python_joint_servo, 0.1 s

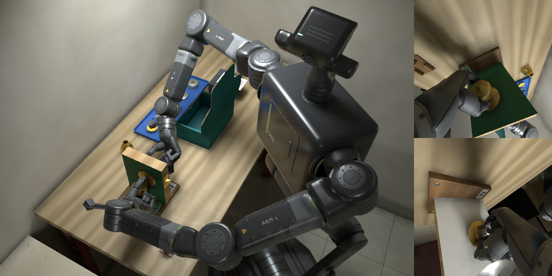R joints 82 78 -126 111 1 28 -76, 380 -223 932, 74 68 0, -48 52 -70, 22, tips 16 21 107, 17 71 107, 6 46 62, -10 43 56, -22 41 51. L joints 68 -1 -85 46 121 -73 92, 428 -178 932, -56 -83 -5, 1 -6 100, 20, tips 15 -31 123, 23 -69 125, 6 -63 124, -10 -43 56, -22 -42 51. Torso joints 359. Base. Camera 483 574 1939, -23 -64 -74, -94 34 0
right.servo_j([1.438, 1.354, -2.203, 1.942, 0.012, 0.488, -1.325])
right.gripper.move(0.022)
right.move_thumb(0.016, 0.021, 0.107)
right.move_index(0.017, 0.071, 0.107)
right.move_middle(0.006, 0.046, 0.062)
right.move_ring(-0.010, 0.043, 0.056)
right.move_little(-0.022, 0.041, 0.051)
left.servo_j([1.179, -0.026, -1.478, 0.801, 2.116, -1.274, 1.598])
left.gripper.move(0.020)
left.move_thumb(0.015, -0.031, 0.123)
left.move_index(0.023, -0.069, 0.125)
left.move_middle(0.006, -0.063, 0.124)
left.move_ring(-0.010, -0.043, 0.056)
left.move_little(-0.022, -0.042, 0.051)
torso.move(0.359)
base.move(0.000, 0.000, 0.000)

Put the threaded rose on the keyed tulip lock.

right.servo_j([1.405, 1.323, -2.186, 1.873, 0.094, 0.623, -1.270])
right.gripper.move(0.007)
right.move_thumb(0.016, 0.025, 0.105)
right.move_index(0.018, 0.066, 0.106)
right.move_middle(0.007, 0.045, 0.063)
right.move_ring(-0.011, 0.042, 0.056)
right.move_little(-0.021, 0.041, 0.051)
left.servo_j([1.174, -0.030, -1.475, 0.810, 2.123, -1.268, 1.607])
left.gripper.move(0.005)
left.move_thumb(0.020, -0.053, 0.115)
left.move_index(0.022, -0.057, 0.122)
left.move_middle(0.005, -0.057, 0.125)
left.move_ring(-0.011, -0.043, 0.056)
left.move_little(-0.021, -0.041, 0.051)
